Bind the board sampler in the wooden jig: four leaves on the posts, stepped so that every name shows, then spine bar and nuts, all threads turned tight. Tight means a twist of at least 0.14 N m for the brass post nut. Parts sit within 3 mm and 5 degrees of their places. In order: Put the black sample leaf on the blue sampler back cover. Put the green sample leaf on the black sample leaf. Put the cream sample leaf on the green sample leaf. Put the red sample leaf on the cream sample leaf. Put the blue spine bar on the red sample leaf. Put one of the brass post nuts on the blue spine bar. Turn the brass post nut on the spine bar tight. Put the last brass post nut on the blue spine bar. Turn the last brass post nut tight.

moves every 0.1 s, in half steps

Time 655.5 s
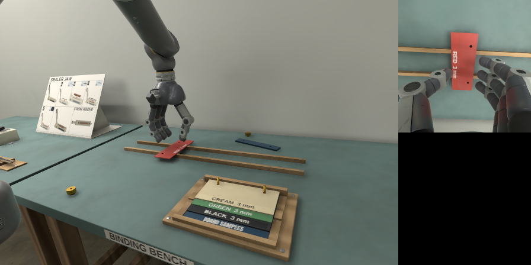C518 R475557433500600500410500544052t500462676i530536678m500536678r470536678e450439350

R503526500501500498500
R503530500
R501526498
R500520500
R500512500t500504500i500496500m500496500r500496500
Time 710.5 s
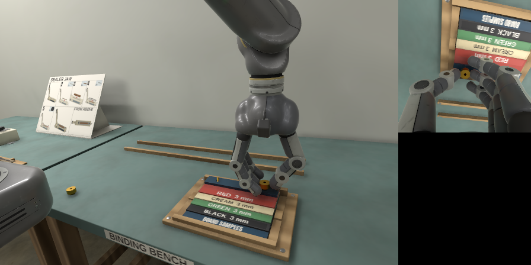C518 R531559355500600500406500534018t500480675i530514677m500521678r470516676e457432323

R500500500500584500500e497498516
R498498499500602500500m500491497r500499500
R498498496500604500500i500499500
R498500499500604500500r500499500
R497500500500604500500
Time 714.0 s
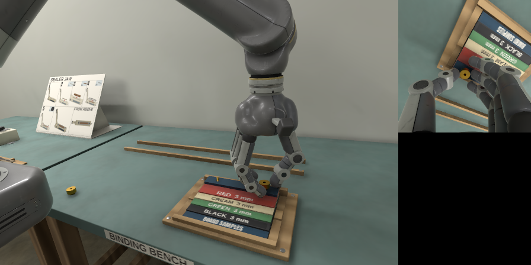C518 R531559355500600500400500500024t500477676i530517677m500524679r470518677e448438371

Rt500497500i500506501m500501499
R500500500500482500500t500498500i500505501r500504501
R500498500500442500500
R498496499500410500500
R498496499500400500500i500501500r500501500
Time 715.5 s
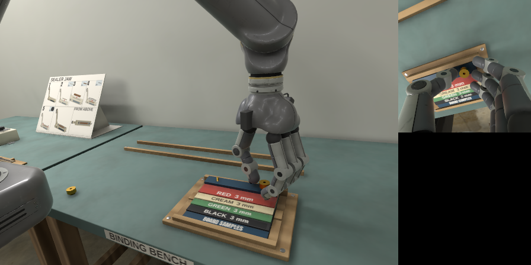C518 R531559355500600500573500432028t500474676i530524678m500525678r470524678e452431348

R502500501500398500500
R500500500500398500500
R500500500502398501500
R500500500502398501500
R500500500500398500500
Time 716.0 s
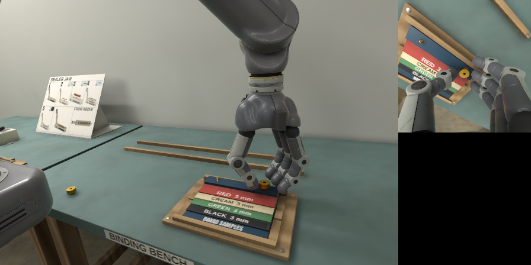C518 R531559355500600500597500525028t500474676i530524678m500525678r470524678e453430341

R500500500500398500500
R499500502500398500500
R500500500500398500500
R500500500500398500500
R500500500500398500500
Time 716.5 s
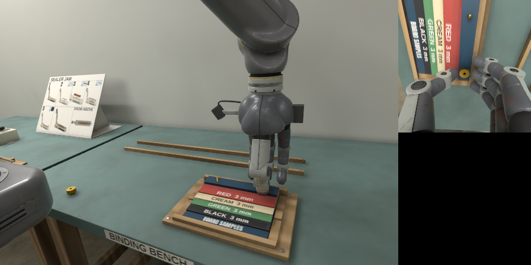C518 R531559355500600500541500591028t500474676i530524678m500525678r470524678e454430334

R498502499500406500500t500505500i500496500m500495500r500495500
R498502499500424500500e508504475
R500502500500446500500i500496500r500495500
R500502500500470500500t500501500i500499500m500499500r500499500
R498500499500488500500t500502500i500499500m500499500r500499500
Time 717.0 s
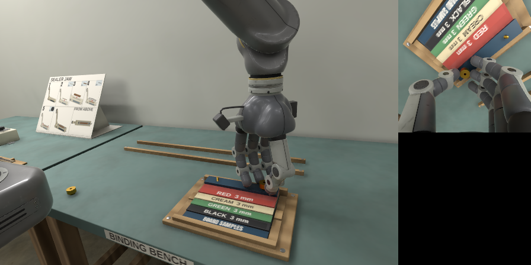C518 R531559355500600500469500595020t500478676i530520678m500521678r470519678e456431329

R500500497500496500500t500505498i500498499m500497499r500498499
Rt500509497i500496499m500495499r500496499
R500500500m500495498r500496498
Ri500497499m500493498r500496499
R499500502500516500500t500510496i500496499m500491497r500495499
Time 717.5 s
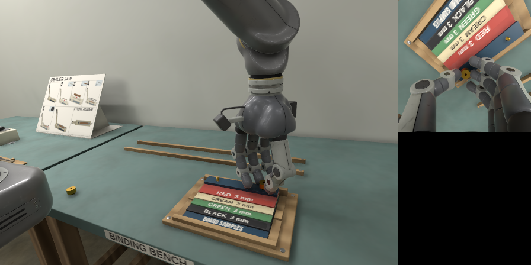C518 R531559354500600500467500595017t500481675i530516677m500521678r470515677e456431329

R500500500500558500500t500516493i500493498m500487496r500493498
R498500499500590500500t500517493
R497498500500600500500i500494498m500485495r500495498
R497498500500602500500t500516494m500484495
R497500500500602500500m500483494r500497499
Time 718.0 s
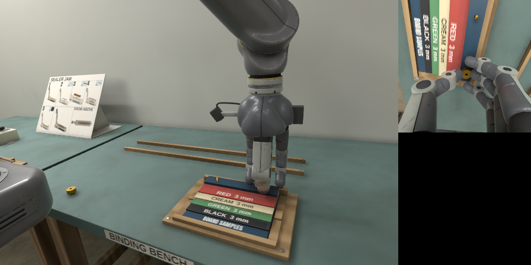C518 R530559354500600500544500590015t500484674i530509674m500522679r470508674e454430335

R497500500500602500500m500482494r500498500
R497500500500602500500i500499500m500481494
R497500503500600500500
R499502504500602500500
R500502503499602502500i500498500m500479493r500499500
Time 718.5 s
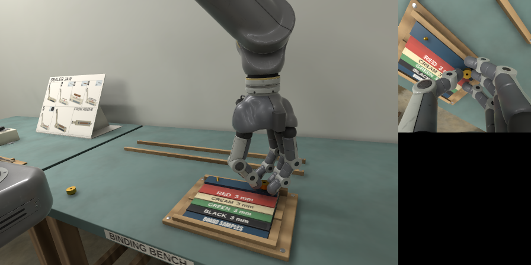C518 R530559355500600500597500522014t500486674i530507674m500523679r470506674e452430342

R500502503499602502500
R502502504500602500500e497502521
R502502504500602500500
R503502503500602500500m500478492r500499500
R503502503500600500500
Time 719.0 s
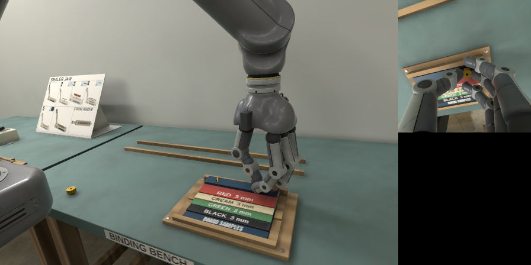C518 R530559356500600500572500431014t500486674i530506674m500523679r470505674e451431349

R503502500500602500500
R503502500500602500500
R503502500500602500500
R503502500499602502500
R503502500499596502500e499512528
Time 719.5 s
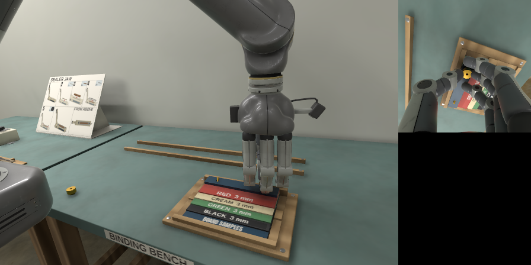C518 R531559356500600500472500404014t500486674i530506674m500523679r470504674e450433358

R503502500500586500500
R501502498500570500500
R501502498500550500500
R500502500500532500500t500513495m500477492
R500502500500514500500
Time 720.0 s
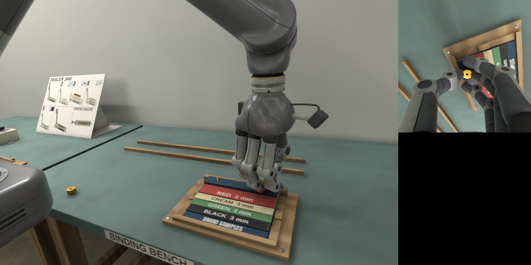C518 R532559356500600500423500436014t500486674i530506674m500523679r470504674e450435364

hold
hold
R498504499500542500500i500499500m500476491r500499500
R500504497500582500500
R500504497499584502500
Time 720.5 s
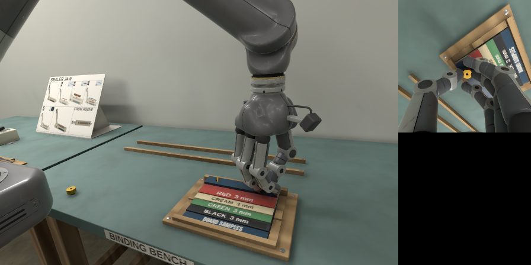C518 R532559355500600500407500464014t500486674i530505674m500523679r470504674e449437367

R500504497499574502500
R498502499500556500500
R498504499500538500500
R498504499500520500500
hold
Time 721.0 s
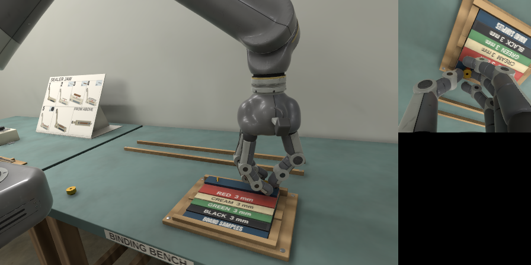C518 R532559355500600500400500510014t500486674i530505674m500523679r470504674e449440374

hold
R498504499500528500500
R497504497500554500500e500526540
R498504499500550503500e501536551
R498504499500536503500t500513495m500475490e500534545
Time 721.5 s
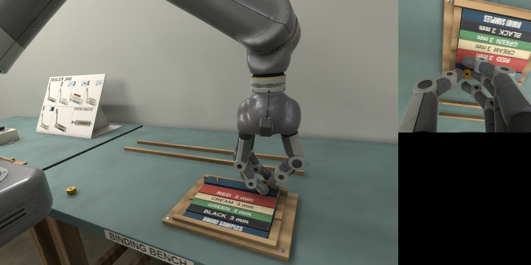C518 R532559354500600500406500534014t500486674i530505674m500523679r470504674e448444380

R498504499500520500500
hold
hold
R498506499502528501500e501536538
R497504497500554500500e499570571
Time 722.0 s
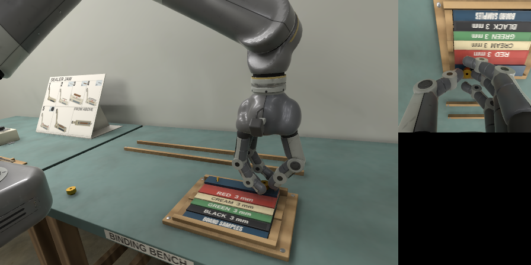C518 R532559354500600500415500553014t500486675i530505674m500523679r470504674e448450387

R497504500499550502500e499570562
R498504499500536500500e503554542
R498506499502520501500
hold
hold
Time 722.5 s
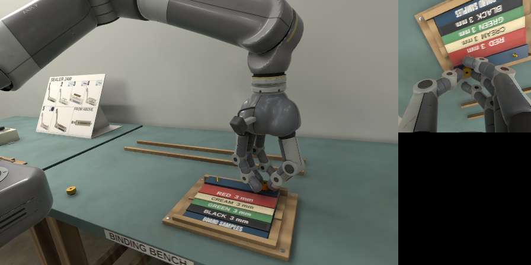C518 R532559354500600500434500575014t500485675i530505674m500523679r470504674e448460396

hold
R494504498t500507498m500487496e499512510
R493504499t500501500m500500501e498518514
R494504500t500499500i500502500m500502500r500502500e498516511
R493502502t500498499i500503500m500503499r500503500e498516511
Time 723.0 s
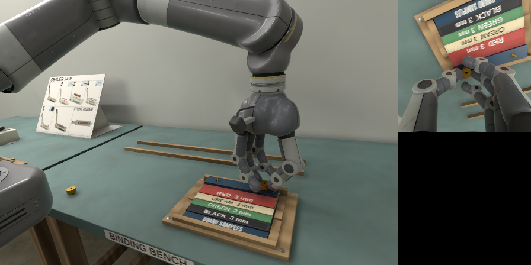C518 R532558354501600500434500575018t500483676i530505674m500524680r470504674e447463399

R493502502t500497499i500505500m500504499r500505500e497518513
R495500503t500493500i500512502m500507500r500513502e498516511
R497496500t500490500i500515503m500505500r500516503e499514510
R497490500t500490500i500514503m500500499r500515503e498512509
R500478500t500495500i500509502m500496499r500510502e496512510
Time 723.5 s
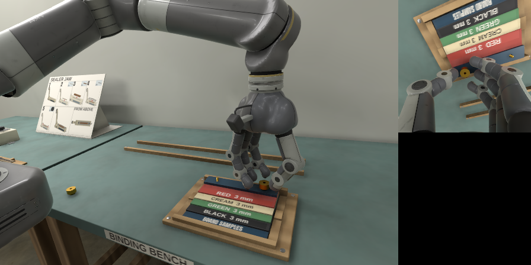C518 R531558355500600500434500575032t500475676i530518676m500530679r470518676e446467402

R500464500t500499500i500505501e496512510
R500458500e496512510
R500458500e498512509
R500470500e500510506
R500482500r500501500e500508503
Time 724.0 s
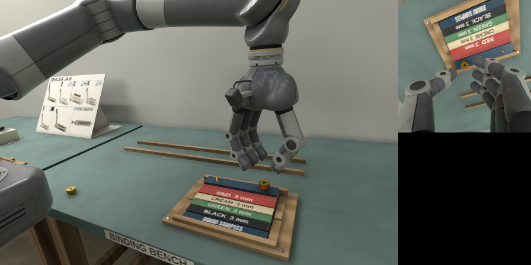C518 R531547355500600500434500575031t500472676i530525678m500526678r470525678e446471404

hold
hold
hold
B496500500
B485500500
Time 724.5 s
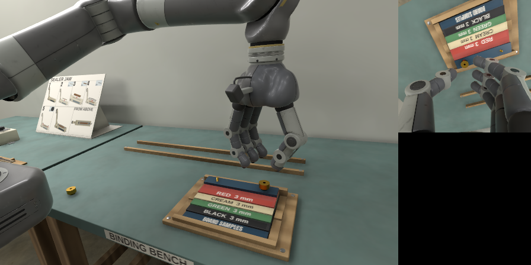C518 R531546355500600500434500575031t500472676i530525678m500526678r470525678e445471404

B470500500
B457500500
B449500500
B447500500
B450500500
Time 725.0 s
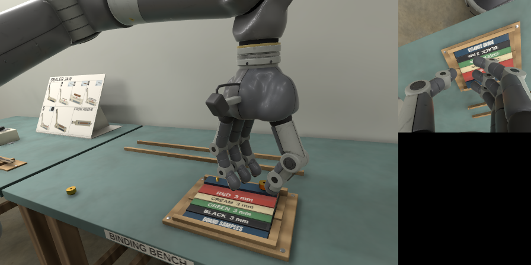C518 R522546333500600500434500575031t500472676i530525678m500526678r470525678e437471382

B458500500
B471500500
R502500501 B486500500
hold
hold
